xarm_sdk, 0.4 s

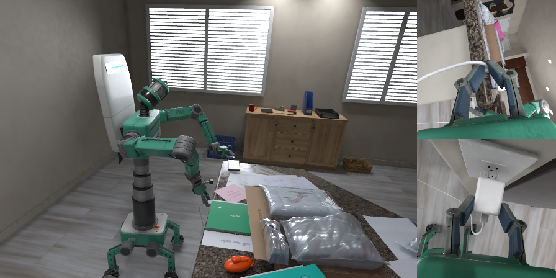R 475 -241 763, 49 -8 -87, -16 -99 0, 40. L 645 128 920, 62 -79 3, -2 2 100, 6. Base. Camera 462 -1526 1655, 0 94 -35, 100 1 4
right.set_servo_cartesian([475.1, -240.6, 762.9, 179.8, -30.0, -9.3])
right.set_gripper_position(290)
left.set_servo_cartesian([644.7, 127.7, 920.3, 88.3, -0.3, 38.2])
left.set_gripper_position(44)
base.move(0.0, 0.0, 0.0)

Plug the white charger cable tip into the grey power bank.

right.set_servo_cartesian([492.6, -243.5, 763.7, 179.8, -30.1, -9.2])
right.set_gripper_position(221)
left.set_servo_cartesian([644.9, 127.5, 920.4, 88.3, -0.4, 38.2])
left.set_gripper_position(0)
base.move(0.0, 0.1, 0.0)
